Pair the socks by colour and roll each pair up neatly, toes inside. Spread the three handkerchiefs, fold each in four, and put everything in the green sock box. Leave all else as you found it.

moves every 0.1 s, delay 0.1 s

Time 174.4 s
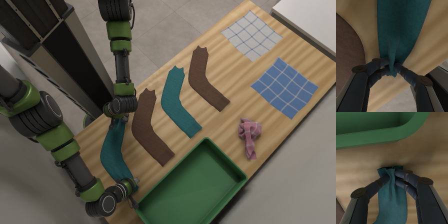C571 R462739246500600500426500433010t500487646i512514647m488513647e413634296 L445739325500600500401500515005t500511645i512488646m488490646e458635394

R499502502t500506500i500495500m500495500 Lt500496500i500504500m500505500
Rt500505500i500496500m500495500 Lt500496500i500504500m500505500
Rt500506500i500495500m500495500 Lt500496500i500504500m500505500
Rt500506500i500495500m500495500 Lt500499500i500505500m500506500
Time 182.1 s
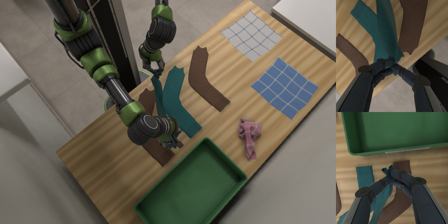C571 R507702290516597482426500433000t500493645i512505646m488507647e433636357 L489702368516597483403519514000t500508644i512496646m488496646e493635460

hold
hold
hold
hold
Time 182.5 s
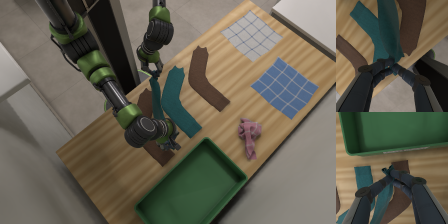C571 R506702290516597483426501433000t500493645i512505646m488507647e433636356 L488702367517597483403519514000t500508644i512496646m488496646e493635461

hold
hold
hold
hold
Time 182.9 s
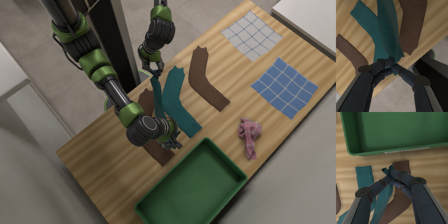C571 R506702290516597482426500433000t500493645i512505646m488507647e433636356 L489702368517597483403519514000t500508644i512496646m488496646e493635461

hold
R499501505 L498502505
R497503510 L497504509
R495507515501500501500 L495507515501500501500
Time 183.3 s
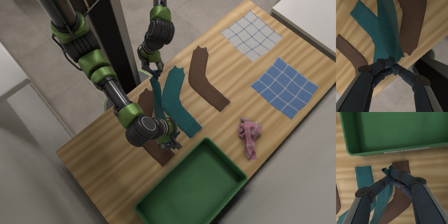C571 R506703290516597483426500433000t500493645i512505646m488507647e432636357 L489703368517597483403519514000t500508644i512496646m488496646e493635461

R494509518 L494509518
R494512520502500502500 L494511519502500502500
R496513520 L495513519
R498514519502500502500 L497514519502500502500
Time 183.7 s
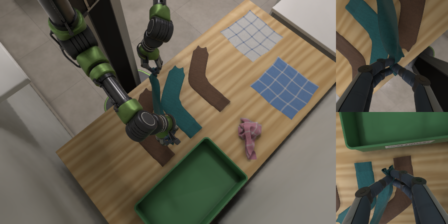C571 R504706296515598484426500433000t500493645i512505646m488507647e430635360 L487706374515598484403518515000t500508644i512496646m488496646e493634466

R499514518502500501500 L499514517501500502500
R501514517502500501500 L501514516502500502500
R503514516502500501500 L503515515502499502500
R504514514502500502500 L504515514
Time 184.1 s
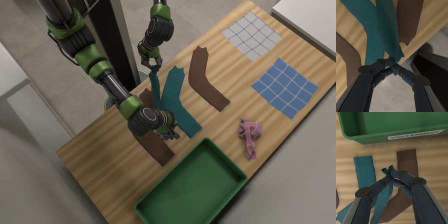C571 R504710302513598486426500433000t500493645i512505646m488507647e428635360 L487710379513598486402515515000t500508644i512496646m488496646e493633468

R505514513 L504515513501500502500
R506515511502500501500 L505515511502500502500
R507515510502500501500 L507515510502500502500
R510515507502500502500 L511515507502500502500
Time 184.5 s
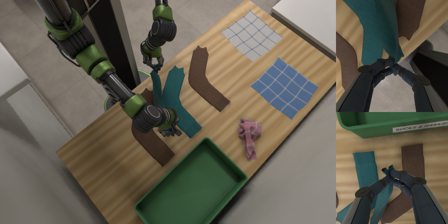C571 R506716307511599488426500433000t500493645i512505646m488507647e428635359 L488716384511599488402512515000t500508644i512496646m488496646e491633469

R513515505502500502500 L514515505502500501500
R516515503502500502500 L516515503502500501500
R518514503503500502500 L517514503502500501500
R518513504 L518513503502500502500
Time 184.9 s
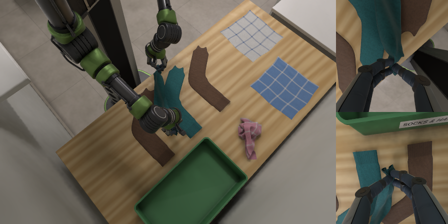C571 R510721308509599490426500433000t500493645i512505646m488507647e431636355 L492721386509599490402510515000t500508644i512496646m488496646e489633467

R518512504503500502500 L518513504503500502500
R518511504503500502500 L519512504503500502500
R519511505503500502500 L519511505503500502500
R519511505502500502500 L519511505503500502500
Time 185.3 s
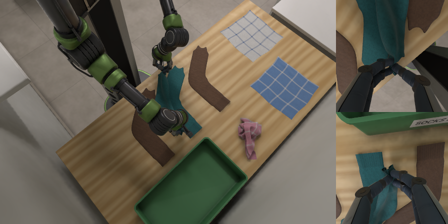C571 R516725309506600494426500433000t500493645i512505646m488507647e437636350 L499725387507600493401507515000t500508644i512496646m488496646e488634463

R519511505502500502500 L518511505502500502500
R518511505502500502500 L518511505502500502500
R518511505503500502500 L518511505502500502500
R518511505503500502500 L518512504503500502500
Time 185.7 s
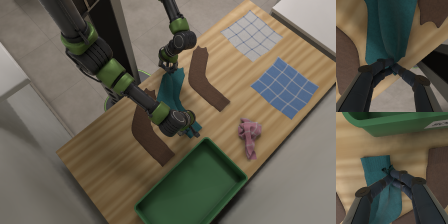C571 R524730311503600497426500433000t500493645i512505646m488507647e446636344 L506730388503600496401504515000t500508644i512496646m488496646e488635456

R518511504503500502500 L518512505503500502500
R516511504 L517512504502500502500
R514511504501500501500 L514512504502500501500
R511510504 L511510503
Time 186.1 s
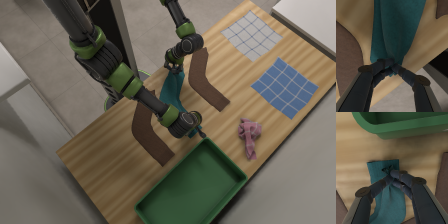C571 R529734312501600500426500433000t500493645i512505646m488507647e452635340 L512734390501600499401501515000t500508644i512496646m488496646e489636452

R508508503 L507509503
R504505501 L504505502
hold
hold
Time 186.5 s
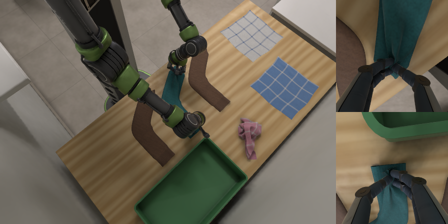C571 R533737313500600500426500433000t500493645i512505646m488507647e457634338 L515737390500600500401500515000t500508644i512496646m488496646e491636449

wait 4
L499500500
hold
hold
hold
R499500501 L500501500
R499501501 L500502500
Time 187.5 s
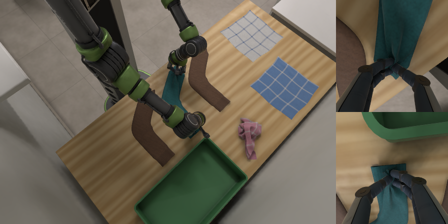C571 R533737313501600500426500433000t500493645i512505646m488507647e457634338 L515737390500600500401500515000t500508644i512496646m488496646e491636448

R500502501 L500502500
R500503501 L499502501
hold
L499501500
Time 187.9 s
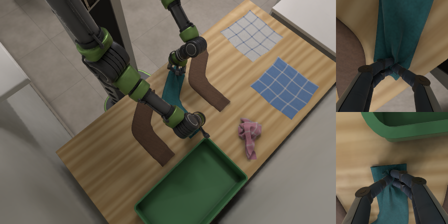C571 R533738313500600500426500433000t500493645i512505646m488507647e458634338 L515738390500600500401500515000t500508644i512496646m488496646e491636448

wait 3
Rt500521488i500485492m500484492 L500500501t500481489i500515492m500515492
Rt500504495i500500497m500499497 Lt500496497i500499498m500499498
Rt500484500i500517500m500516500 Lt500515501i500482501m500481501
Rt500477501i500523501m500521501 Lt500522502i500476501m500476501
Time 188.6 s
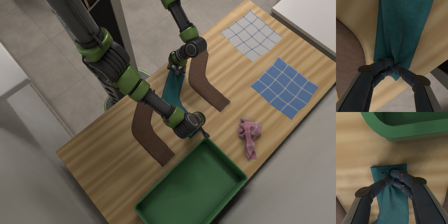C571 R533738313501600500426500433000t500493644i512507645m488508646e458634337 L515738390500600500401500515000t500508644i512494645m488495645e491636448

Rt500475502i500522501m500522501 Lt500523502i500477501m500477501
Rt500487500i500512500m500512500 Lt500512500i500488500m500488500
Rt500496500m500504500 Lt500506500
Ri500501500 Lt500503500
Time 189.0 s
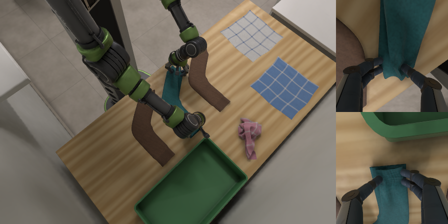C571 R533738313501600500426500433043t500469645i512529646m488529647e458634337 L515738390500600500401500515042t500530645i512471647m488471647e491636448

hold
Rt500504499i500497499m500497499
Rt500507499i500494500m500495499
Rt500505499i500495500 Lt500499500
hold
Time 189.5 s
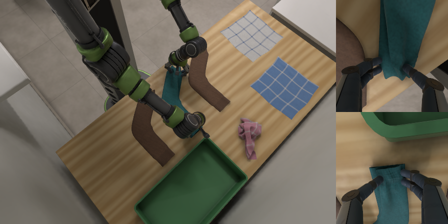C571 R533738313501600500426500433034t500474644i512525646m488525646e458634337 L515738390500600500401500515044t500532645i512471647m488471647e491636448

Rt500501500m500498500
Lt500499500
Rt500500501 Lt500499500
Rt500499501 Lt500499500
hold
hold
Rm500500501
Lt500499500
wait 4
R499492500 L499492500
R498484499 L498484499
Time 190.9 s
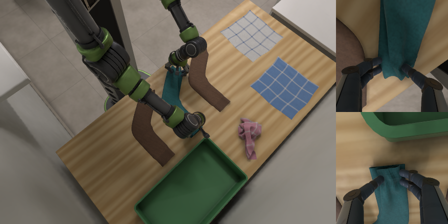C571 R533738313501600500426500433033t500474645i512524646m488524647e458634337 L515738390500600500401500515042t500530645i512471647m488471647e491636448

R497476498 L497476498
R493473496500500501500t500497500i500504501m500504500 L493474496
R487474489t500496500i500505501m500505500 L487474490
R480477482 L480477484
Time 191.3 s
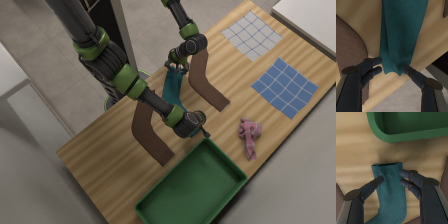C571 R532732312501600500426500433034t500474645i512524646m488524647e453635340 L514732389501600500401501515042t500530645i512471647m488471647e490636451

R473481474 L472481476
R467485469 L466484471
R464489466 L463488467
R464493467 L462492467
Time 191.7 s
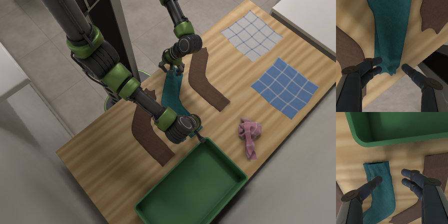C571 R522724303500600500426500433041t500470645i512528647m488528647e447636342 L505724381501600500401501516042t500530645i512471647m488471647e491636451

R467496469 L464497469
R470499471 L466500470499500501500
R472503472 L467503472
R473505473500499501500 L468505472
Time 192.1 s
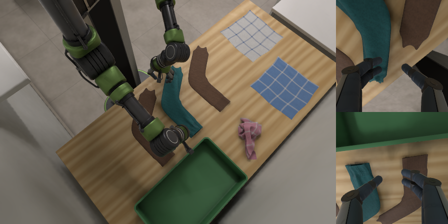C571 R511723292500600500426500433041t500470645i512528647m488529647e445636341 L492723370501600500401501516042t500530645i512471647m488471647e494636445

R475508475 L469507473
R477509477 L471509475
R481509481 L476509479
R485508486 L481508484
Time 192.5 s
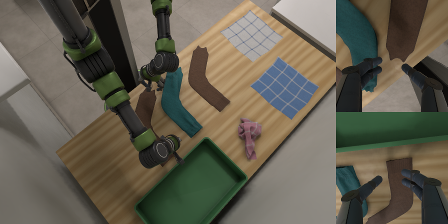C571 R504725284500600500426500432041t500470645i512528647m488529647e446635338 L483725362501600500401501516042t500530645i512471647m488471647e494636438

R491505492 L489505491
L495502496499500501500
L498500500
hold
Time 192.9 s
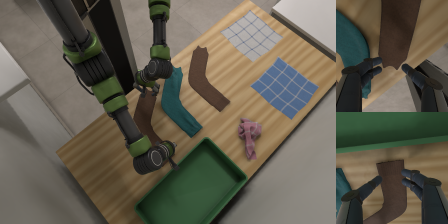C571 R500728280500600500426500432041t500470645i512528647m488529647e447635335 L478728357500600500401500515042t500530645i512471647m488471647e494635433

hold
hold
R500501501t500504500i500495500m500495500 L500502501t500496500i500504500m500504500
R500504501t500505500i500494500 L500505501t500495500i500505500m500505500
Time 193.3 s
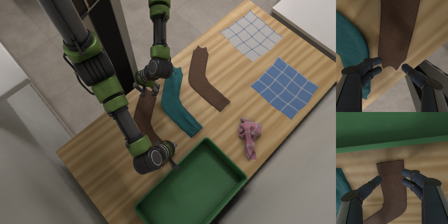C571 R500728280500600500426500432041t500470645i512528647m488528647e447635335 L478728357500600500401500516042t500530645i512471647m488471647e494635433

R500508501t500505500i500494500m500495500 L500510502t500495500i500505500m500505500
R500511501t500505500i500496500m500496500 L500513503t500495500i500505500m500505500
R500514501t500506499i500495499m500495499 L500515503t500498500i500502500m500502500
R501514501t500502500i500499500m500498500 L500516503t500490497i500507498m500507498
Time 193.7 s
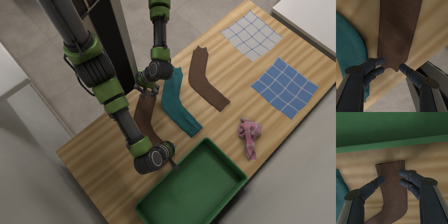C571 R500731280500600500426500432028t500477645i512522647m488522647e447635334 L478731357500600500401500516029t500523645i512477647m488477646e494635432

R501515502 L500516502t500498500i500502500m500502500
R501514501 L500515502500499500500t500493498i500506499m500506499
R500512501 L500513502t500504501i500499501m500499501
R500509501 L500510502t500504501
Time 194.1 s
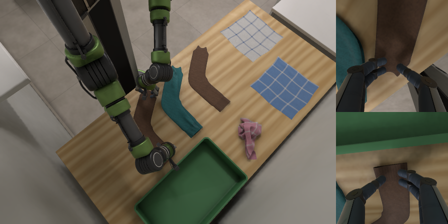C571 R500736280500600500426500432026t500478645i512521647m488521647e449634331 L478736358500600500401500515019t500517644i512481646m488481646e494635429

hold
hold
hold
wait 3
R500500501500501499500 L499501501
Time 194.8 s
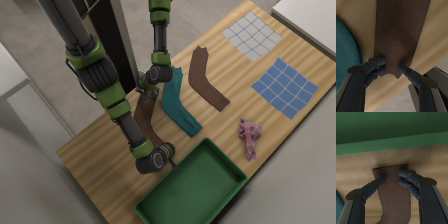C571 R500738281500600500426500432026t500478645i512521647m488521647e450633329 L478739358500600500401500515025t500522645i512480646m488480646e494635427

R500501501
R499502501 L499502501
L500502502
R500501501 Li500499500m500499500
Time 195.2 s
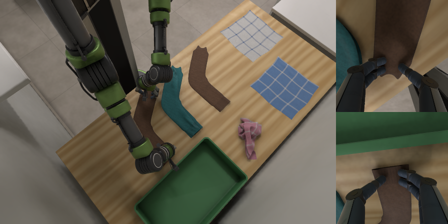C571 R500739280500600500426500433026t500478645i512521647m488521647e450633329 L478739358500600500401500515025t500522645i512480646m488480646e494635427

hold
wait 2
Rt500505500i500495500m500495500 Lt500496500i500504500m500504500
hold
R499501501i500495500m500495500 Lt500496500
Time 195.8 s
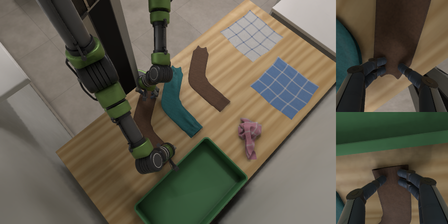C571 R501739280500600500426500433022t500480645i512519647m488519647e451633329 L478739358500600500401500515022t500520645i512481646m488481646e494635427

Rt500505500i500495500m500495500 Lt500496500i500504500m500504500
R499501502i500495500m500495500 Lt500496501m500504501
Rt500505500i500495500m500495500 Lt500496501i500503501
Rt500505500i500495500m500495500 L500502502t500496500i500504500m500504500
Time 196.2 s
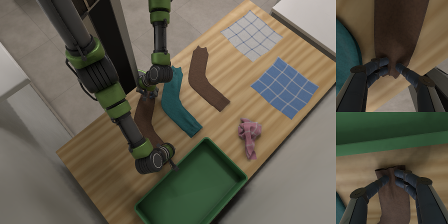C571 R500739280500600500426500433011t500485645i512513647m488513646e451633329 L478739358500600500401500515013t500516646i512485646m488485647e494635427

Rt500505500i500495500m500495500 Lt500494500i500504500m500505500
Rt500505500i500495500m500495500 Li500505500m500505500
R500502501t500505500i500495500m500495500 Lt500495500m500505500
Rt500505500i500495500m500495500 L500501502t500495500i500504500m500505500
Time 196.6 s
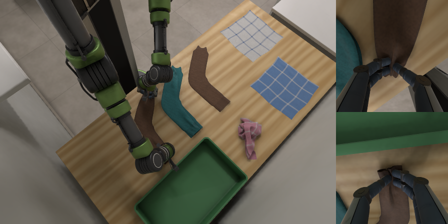C571 R500739280500600500426500433000t500491645i512508647m488508647e451633329 L478739358500600500401500515003t500510645i512490646m488490647e494634427

R499501501t500505500i500495500m500495500 Lt500495500i500505500m500505500
Rt500500499i500494500m500495500 L500502502t500495500m500505500
Rt500502499i500496499m500496499 Lt500499500i500506500m500506500
Rt500512495i500491496m500491496 Lt500499499i500506499m500507499
Rt500522489i500485492m500485492 L500502502i500507499m500502499
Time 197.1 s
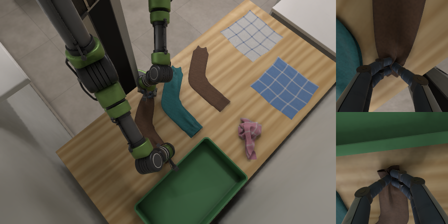C571 R500739280500600500426500433000t500491646i512504648m488505647e451633329 L478739358500600500401500515000t500508647i512492648m488493648e494635427

R500501502t500527484i500480489m500480489 L499502502t500491496i500506497m500506497
Ri500481489 Lt500482492i500512494m500513494
Rt500521487i500483490m500482490 Lt500474486i500518490m500520490
R499501502 Lt500472484i500520489m500521489
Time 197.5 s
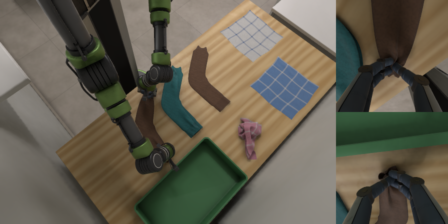C571 R501739280500600500426500433000t500498643i512501646m488502646e451633329 L478739358500600500401500515000t500508646i512494647m488495647e494635427

Lt500473484
L500501502
hold
R499502502 L500502502
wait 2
R499501502
hold
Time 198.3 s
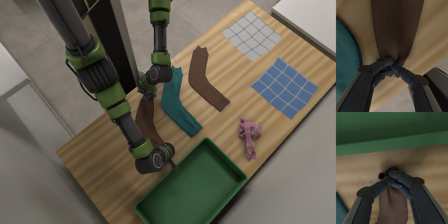C571 R501739280501600500426500433000t500498643i512501645m488502646e451633329 L478739358500600500401500515000t500507646i512494647m488496647e494635427

hold
R499502502
hold
hold
hold
R499501502
hold
hold
R499502502
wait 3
R499497502499500500500 L500497502500500499500
R498491503498500499500 L500491502499501498500
R498483503497500498500 L499483502498501497500
R498476504497500497500 L499477502497501497500
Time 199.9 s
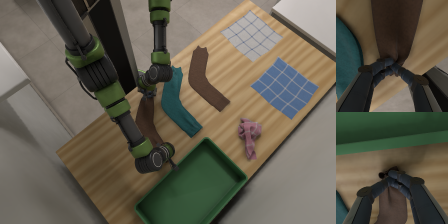C571 R500738280501600499426500433000t500498643i512501645m488501646e450634330 L479737358501600499401501515000t500507646i512494647m488496647e494635428

R499472504496500497500 L499473502497500496500
R499470505496499497500 L500471502496500496500
R500470504496499497500 L500470501496500496500
R501470504496500496500 L501470501496500496500m500520489
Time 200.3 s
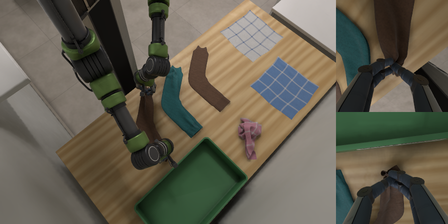C571 R500727282505600494426500433000t500499643i512501645m488501646e444636340 L478727358506600495401506515000t500507646i512494647m488496647e494636438

R502470504496500496500 L502471501496500496500
R503471506496500496500 L503472503496500496500
R505472509496500497500 L505473507496500496500
R508473511496500497500 L508473509497500497500
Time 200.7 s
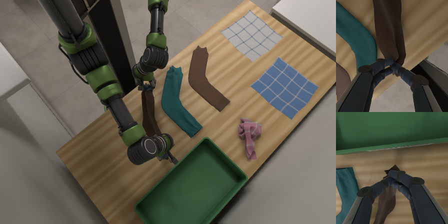C571 R501718282509599490426500433000t500499643i512501645m488501646e441636345 L479718358510599490402511515000t500507646i512494647m488496647e494636443

R510475513497500497500 L510475512497500497500
R512477513497500497500 L512477513497500497500
R511481511498500497500 L510481512497500497500
R509485510498500498500 L508486510
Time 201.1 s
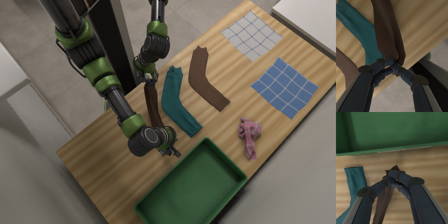C571 R505710286512598486426499433000t500499643i512501645m488501646e437636351 L483710362513598487402515514000t500507646i512494647m488496647e494636450

L505492507
hold
hold
hold
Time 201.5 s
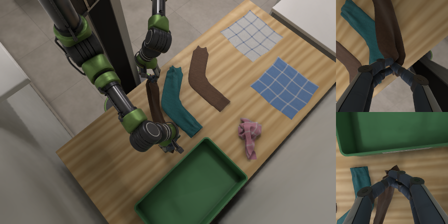C571 R507707288513598485426500433000t500499643i512501645m488501646e436636353 L485707364514598486402516514000t500507646i512494647m488496647e494636455

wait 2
L499499501
hold
B500501500
B503508500
R500499501 B506521500
B511536500
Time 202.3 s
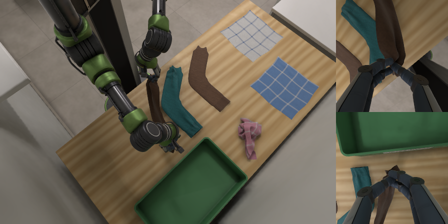C571 R508707289514598485426500433000t500499643i512501645m488501646e438636355 L487707365515598486402517514000t500507646i512494647m488496647e496636457

B514547499
B517555499
L503500503 B518560499
B518560500
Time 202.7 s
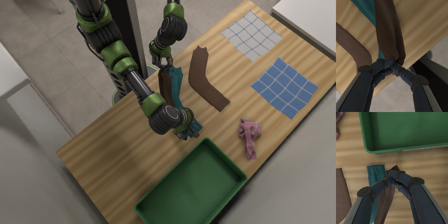C571 R523707304513598485426500433000t500499643i512501645m488501646e449636366 L502707380514598486402516514000t500507646i512494647m488496647e508636469

B517555500
B514547500
R496500498500500499500 B511537499
L497500498500500499500 B507525499
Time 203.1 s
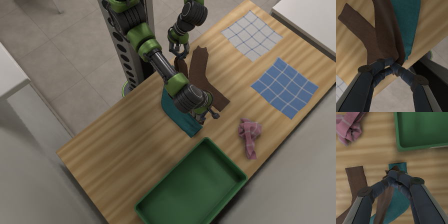C571 R541707320513598484426499433000t500499643i512501645m488501646e468636383 L519707396514598485402516515000t500507646i512494647m488496647e526636484

hold
hold
hold
R498500498
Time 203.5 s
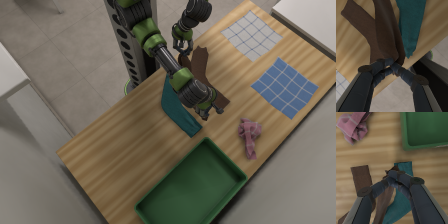C571 R543707323514598484426500433000t500499643i512501645m488501646e472636388 L522707399515598485402517515000t500507646i512494647m488496647e531636489

hold
hold
hold
hold
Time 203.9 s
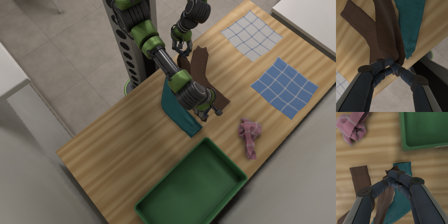C571 R543707322514598485426500433000t500499643i512501645m488501646e472636387 L521707398515598485403517515000t500507646i512494647m488496647e530636489

hold
hold
hold
hold
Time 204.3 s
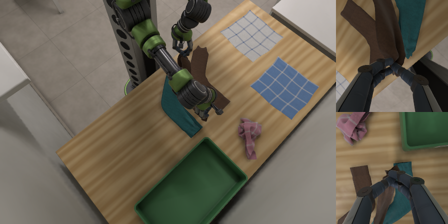C571 R543707322514598485426500433000t500499643i512501645m488501646e472636387 L521707398515598485403517515000t500507646i512494647m488496647e531636489

hold
R500500506 L500500506
R499501511 L499501511
R499503517501500501500 L499503517501500501500
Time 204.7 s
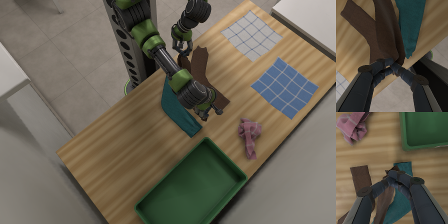C571 R543707323514598485426500433000t500499643i512501645m488501646e472636388 L522707399515598485403517515000t500507646i512494647m488496647e531636489

R499504520 L498505521
R500506522 L500507524501500501500
R501507523501500500500 L501509524501500501500
R503509522 L503510523
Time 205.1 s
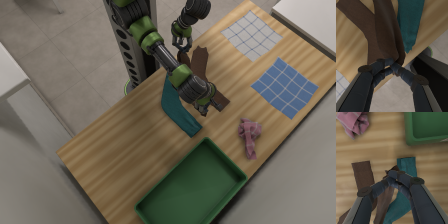C571 R543709329513598485426500433000t500499643i512501645m488501646e469636390 L521709406514598486402516515000t500507646i512494647m488496647e530635494

R505510520502500501500 L504510521501500501500
R505511518 L505511519501500501500
R505512517 L505512517501499501500
R505512516501500501500 L506513515501499501500
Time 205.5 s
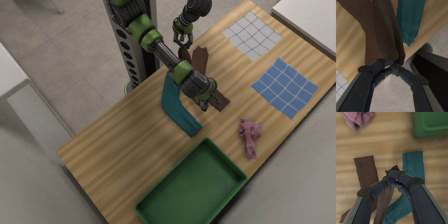C571 R545713336512598487426500433000t500499643i512501645m488501646e467636391 L523713413512598488402514515000t500507646i512494647m488496647e530634500

R506513514502500501500 L506513514501500501500
R508514511 L508514512502500502500
R510516508502500501500 L510516509502500502500
R513517505502499501500 L512517505502500502500
